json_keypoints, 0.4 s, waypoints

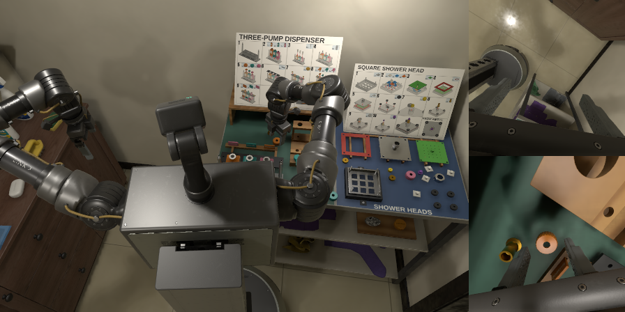R 587 -247 886, 0 1 -100, -82 -58 0, 55. L 380 420 1166, 0 0 -100, 99 16 0, 110. Base. Camera -353 -112 2057, 59 4 -81, -1 -100 -6
{"right": {"points": [587.5, -248.3, 1006.1, 617.8, -225.6, 886.2, 556.0, -269.1, 886.1]}, "left": {"points": [379.4, 420.1, 1286.4, 443.8, 430.3, 1166.5, 315.4, 410.1, 1166.3]}, "base": [0.0, 0.0, 0.000]}

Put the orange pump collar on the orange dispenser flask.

{"right": {"points": [587.9, -247.5, 984.4, 615.5, -226.8, 864.5, 559.7, -266.2, 864.3]}, "left": {"points": [380.0, 419.9, 1286.4, 444.3, 430.2, 1166.5, 315.9, 410.0, 1166.3]}, "base": [-0.1, 0.0, 0.000]}
